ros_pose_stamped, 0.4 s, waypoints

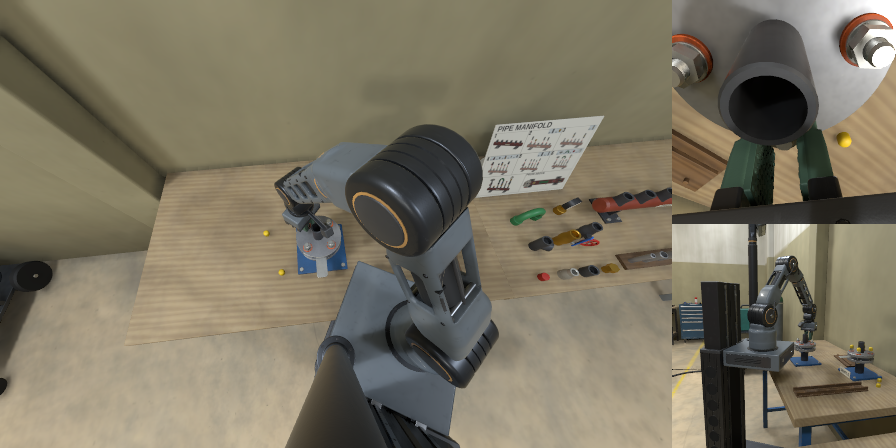R 231 384 973, 0 0 -100, -98 20 0, 18. Base. Head 22 65. Camera -4 189 1589, 39 16 -91, 37 -93 0
pose: {position: {x: 0.2310, y: 0.3842, z: 0.9728}, orientation: {x: 0.631, y: -0.776, z: -0.001, w: 0.002}}
gripper: {position: 0.0183}
base: {forward: 0.0000, left: 0.0000, turn_left: 0.000}
head: {pan: 0.384, tilt: 1.135}

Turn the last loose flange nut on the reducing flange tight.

pose: {position: {x: 0.2310, y: 0.3844, z: 0.9728}, orientation: {x: 0.631, y: -0.776, z: -0.001, w: 0.002}}
gripper: {position: 0.0333}
